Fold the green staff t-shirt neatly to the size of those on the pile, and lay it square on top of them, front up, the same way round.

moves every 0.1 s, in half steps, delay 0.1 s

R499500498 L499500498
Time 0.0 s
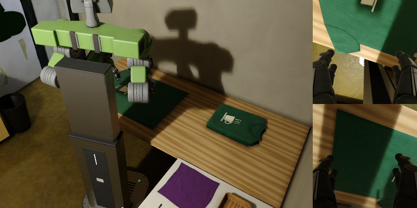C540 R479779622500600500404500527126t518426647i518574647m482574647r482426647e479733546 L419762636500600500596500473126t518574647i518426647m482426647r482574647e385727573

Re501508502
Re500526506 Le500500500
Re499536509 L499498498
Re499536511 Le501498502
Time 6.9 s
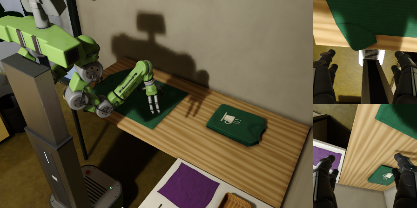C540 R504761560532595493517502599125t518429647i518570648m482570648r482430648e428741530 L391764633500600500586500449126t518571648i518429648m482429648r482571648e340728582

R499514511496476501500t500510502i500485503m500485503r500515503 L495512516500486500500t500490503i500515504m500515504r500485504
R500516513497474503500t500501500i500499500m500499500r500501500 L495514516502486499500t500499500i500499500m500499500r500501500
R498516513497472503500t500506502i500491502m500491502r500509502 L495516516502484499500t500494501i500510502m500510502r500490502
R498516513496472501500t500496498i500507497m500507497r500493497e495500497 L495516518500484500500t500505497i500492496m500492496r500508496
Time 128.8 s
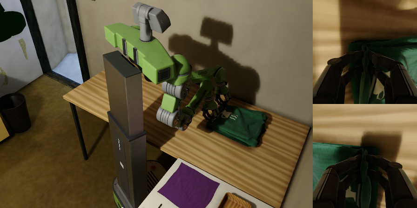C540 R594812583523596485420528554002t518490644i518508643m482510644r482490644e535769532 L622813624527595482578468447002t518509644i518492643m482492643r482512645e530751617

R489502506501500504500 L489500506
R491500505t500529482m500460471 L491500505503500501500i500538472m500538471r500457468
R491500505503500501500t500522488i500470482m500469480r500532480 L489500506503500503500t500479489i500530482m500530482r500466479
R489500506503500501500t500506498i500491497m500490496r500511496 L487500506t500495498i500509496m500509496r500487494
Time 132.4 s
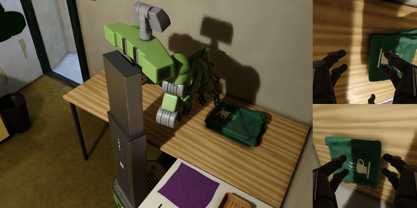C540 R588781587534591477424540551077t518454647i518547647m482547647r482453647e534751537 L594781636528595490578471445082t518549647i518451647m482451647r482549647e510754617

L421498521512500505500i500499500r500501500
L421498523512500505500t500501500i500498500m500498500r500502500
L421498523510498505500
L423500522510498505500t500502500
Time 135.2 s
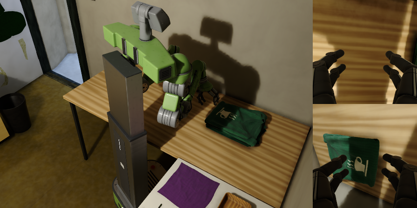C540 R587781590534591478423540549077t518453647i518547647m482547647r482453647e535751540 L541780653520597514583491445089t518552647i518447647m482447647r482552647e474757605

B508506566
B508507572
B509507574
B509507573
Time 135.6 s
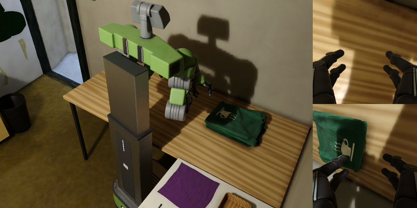C540 R578781614538591485415540533077t518453647i518547647m482547647r482453647e537751554 L521781668517597517592491462089t518552647i518447647m482447647r482552647e465757607

B508506569
B507506562
B506504551
B505503537
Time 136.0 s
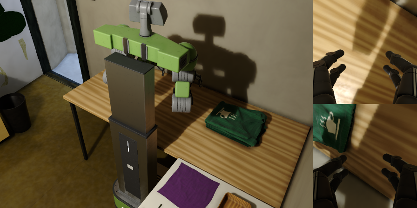C540 R565781637540591493410541515077t518453647i518547647m482547647r482453647e537751569 L498781677513597520598490482089t518552647i518447647m482447647r482552647e455757606

B503502522
hold
hold
hold
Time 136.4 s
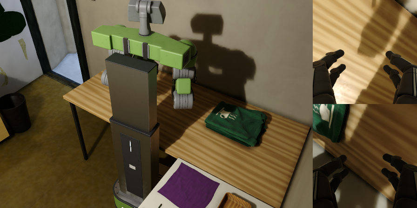C540 R558781644541591496409541508077t518453647i518547647m482547647r482453647e536751574 L489781680512597521599490489089t518552647i518447647m482447647r482552647e451757606

hold
hold
hold
R516500491503502501500
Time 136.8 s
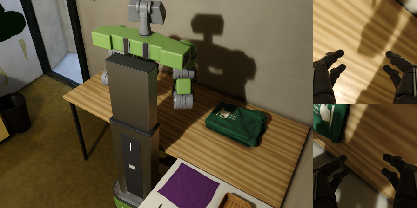C540 R559781644540591496409541509077t518453647i518547647m482547647r482453647e536751574 L489780680512597521599491489089t518552647i518447647m482447647r482552647e452757606

R534500483503504503500i500499500m500499500r500501500e510504484
R547502477504506505500e510502480
R553502475504506505500i500499500m500500499r500500499e510502480
R559502473506506505500t500504500i500494500m500494500r500506500e510506478
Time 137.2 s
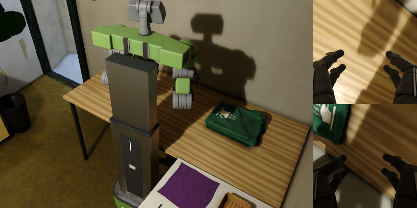C540 R563781642539592497409539511077t518454647i518547647m482547647r482453647e537752572 L489781680512597521599490489089t518552647i518447647m482447647r482552647e451757606

R562502472506508505500t500501500i500499500m500499500r500501500
R566504471506508505500t500504500i500495500m500494500r500506500
R571504467506508505500t500500499i500501500m500501500r500499500
R575502466506510505500
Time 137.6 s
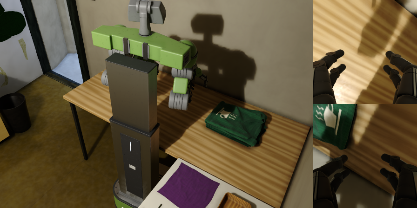C540 R577782636534594499408534518071t518456647i518543647m482543647r482457647e540754568 L489781680512597521599490489089t518552647i518447647m482447647r482552647e452757606

R577502465506510505500t500499500i500501500m500502500r500498500
R579504465506510506500
R581504464508510506500t500501501i500499500m500499500r500501500
R584504461508510506500t500505500i500493500m500493500r500507500
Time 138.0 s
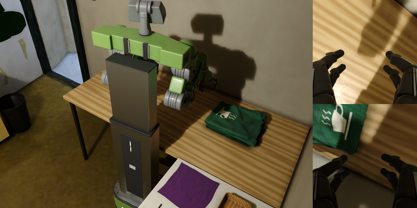C540 R594783629530595501408529526072t518456646i518544647m482544647r482456647e543756567 L489780680512597521599490489089t518552647i518447647m482447647r482552647e452757606

R586504460508510506500t500502500i500499500m500498500r500502500
R586504460506510506500t500504500i500494500m500494500r500506500
R586502460506510506500t500499500i500501500m500501500r500499500
R585504463506510506500
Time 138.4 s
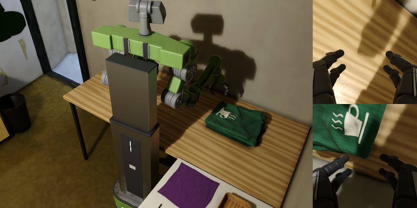C540 R609784622525597504408523533065t518459647i518540647m482540647r482460647e549757568 L489781680512597521599490489089t518552647i518447647m482447647r482552647e452757606

R585504463508510506500t500499500m500502500r500498500
R584504461508510504500t500501500
R582502462508510504500t500501500i500499500m500499500r500501500
R579502465506510506500t500501500
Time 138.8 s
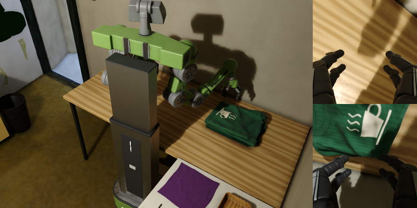C540 R630786613520598508410515541066t518459647i518541647m482541647r482460647e559757570 L489780680512597521599490489089t518552647i518447647m482447647r482552647e452757606

R579502465506510506500i500499500
R575502466506510505500t500504499i500494499m500494499r500506499
R571502467506510505500t500501500i500499500m500499500r500501500
R566502471506508505500t500504500i500494500m500494500r500506500
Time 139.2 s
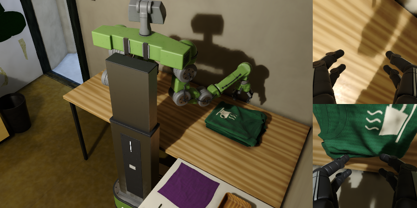C540 R646787606515598511413508548062t518460647i518539647m482539646r482461646e571754570 L489780680512597521599490489089t518552647i518447647m482447647r482552647e451757606

R562502472507508502500t500500501i500501500m500501500r500498500
R557500474505508503500
R551500476505508503500t500499500r500498500
R545500477505506503500m500501500
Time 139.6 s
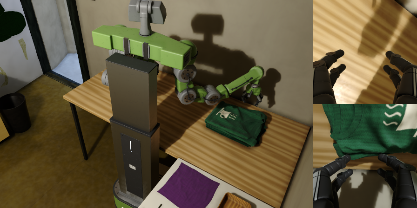C540 R659788600513598514415503553058t518462647i518536647m482536646r482464646e583751569 L489780680512597521599491489089t518552647i518447647m482447647r482552647e451757606

R538500482503504501500
R522498489
R505498496502502499500
hold
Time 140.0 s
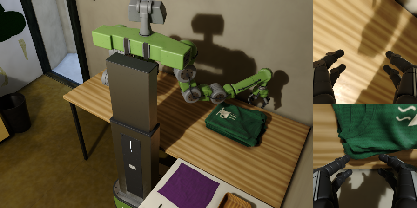C540 R669788596511598516417500556060t518462647i518538646m482538646r482462646e590747568 L489780679512597521599491489089t518552647i518447647m482447647r482552647e451757606

hold
hold
R497498499
R503500503t500502500i500497500m500497500r500503500
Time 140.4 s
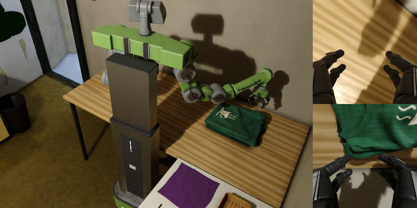C540 R668788596511598517418500557060t518462647i518538646m482538646r482462646e589748568 L489780679512597521599491489089t518552647i518447647m482447647r482552647e451757606

R514502510t500507499i500490499m500490499r500510499
R522504518t500501500i500499500m500499500r500501500
R528506523t500509498i500487498m500488498r500513498
R529512526t500502501i500500501m500500501r500500501
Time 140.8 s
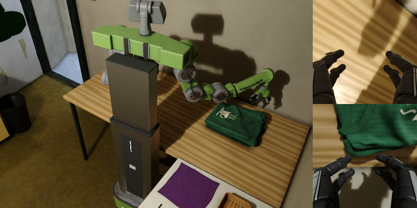C540 R671789598511598517418499557050t518466646i518532646m482532646r482468646e592746569 L489780679512597521599491489089t518552647i518447647m482447647r482552647e451757606

R531514526499500498500t500505499i500493499m500493499r500507499
R529518526t500510498i500485497m500485497r500514497
R529522525t500501500i500498500m500498500r500502500
R527528525t500507499i500490498m500491498r500510498
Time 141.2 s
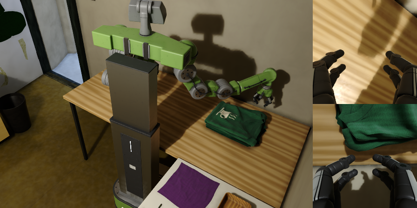C540 R679793604511598516418500557030t518475645i518521645m482521644r482479644e598742572 L489780680512597521599491489089t518552647i518447647m482447647r482552647e451757606

R525532526t500498502i500507502m500506502r500494502
R520536523t500498501i500502501m500503501r500498501
R517542520t500501500i500498500m500498500r500502500
R513546515t500502500i500500501m500500501r500499501
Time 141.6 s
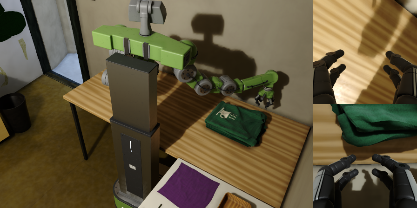C540 R685801610511598516418500557034t518474646i518523646m482524646r482477646e604738576 L489780680512597521599491489089t518552647i518447647m482447647r482552647e451757605

R507546510t500504499i500496499m500496499r500504499
R502542506t500509498i500489497m500489497r500511497
R499538503t500500501i500499500m500499500r500501500
R498534501i500505502m500504502r500495502
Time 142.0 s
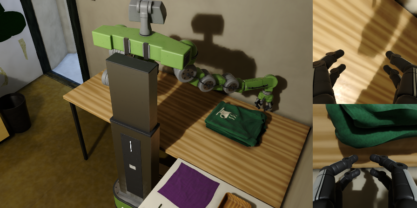C540 R687811612511598516418500557019t518481645i518516644m482516644r482484644e607735578 L489780680512597521599491489089t518552647i518447647m482447647r482552647e451757605

R497530499
R497522499t500499500
hold
hold
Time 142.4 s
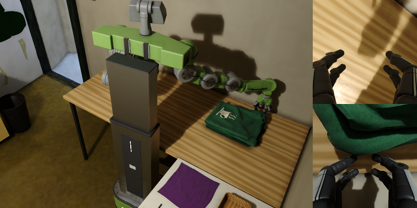C540 R687817612511598516418500557030t518477647i518523647m482522647r482477647e609733579 L489780679512597521599491489089t518552647i518447647m482447647r482552647e451757605

hold
hold
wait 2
R495496497
hold
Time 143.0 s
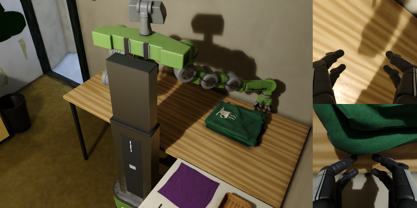C540 R687817612511598516418500557030t518477646i518523647m482523647r482477647e609732579 L489780679512597521599491489089t518552647i518447647m482447647r482552647e451757605

hold
hold
hold
R494496495
R491496492
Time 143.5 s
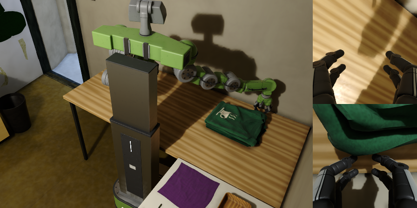C540 R687817612511598516418500557030t518477646i518523647m482523647r482477647e609733578 L489780679512597521599491489089t518552647i518447647m482447647r482552647e451757605

R490496488
R488496487
R488496487
R487496485
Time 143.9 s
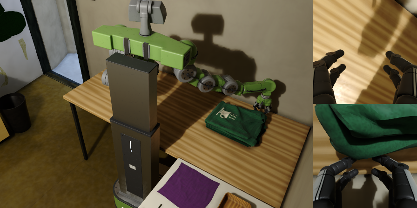C540 R685817610511598516418500557030t518477646i518523647m482523647r482477647e606738577 L489780679512597521599491489089t518552647i518447647m482447647r482552647e451757605

R489496485
R486498483
R486496483
R486496483
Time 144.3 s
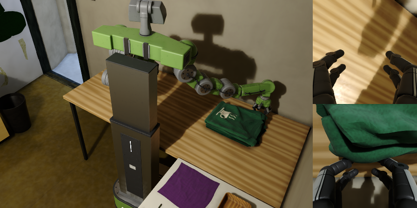C540 R683816607511598516418500557030t518477646i518523647m482523647r482477647e603743575 L489780680512597521599491489089t518552647i518447647m482447647r482552647e451757606

R487496485
R487498485
R489496487
R489498487
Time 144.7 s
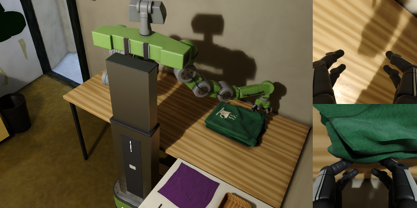C540 R681816603511598516418500557030t518477646i518523647m482523647r482477647e600747573 L489780679512597521599491489089t518552647i518447647m482447647r482552647e451757606

R492496488
R491498490
hold
R495498497
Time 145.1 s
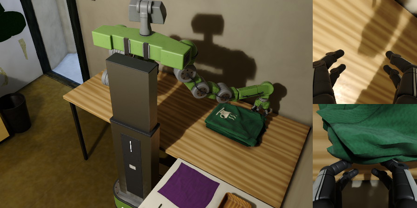C540 R680816602511598517418500557030t518477646i518523647m482523647r482477647e598749571 L489780679512597521599491489089t518552647i518447647m482447647r482552647e451757606

hold
R497498499
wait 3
Ri500500499
hold
hold
R506496511
R513496521
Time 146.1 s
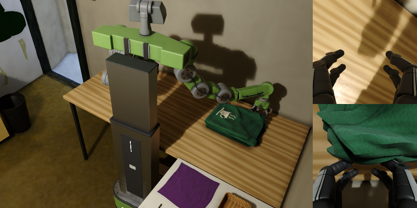C540 R680816601511598516418500557030t518477646i518523646m482523647r482477647e598749571 L489780679512597521599491489089t518552647i518447647m482447647r482552647e451757606

R515492527i500500501
R514490525
R512484519
R507476515t500498500i500501500m500502500r500499500
